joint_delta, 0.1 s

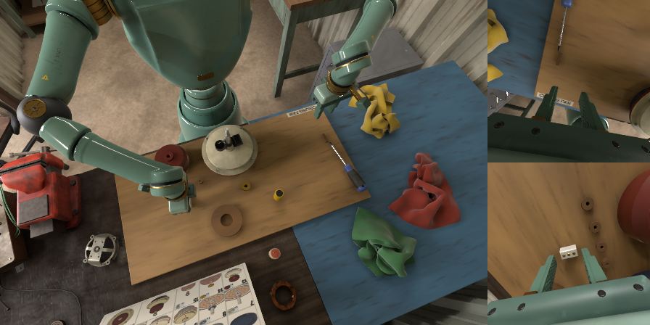R joints 90 32 -102 82 109 -85 -3, 544 -188 52, -1 0 -100, -98 18 1, 44. L joints 86 63 -81 114 119 -110 90, 447 304 163, 0 0 -100, 8 -100 0, 37. Torso joints 290. Base. Camera 770 -78 801, -36 13 -93, 34 94 0

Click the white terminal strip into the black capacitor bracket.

R495499499500491506499500 B500500500
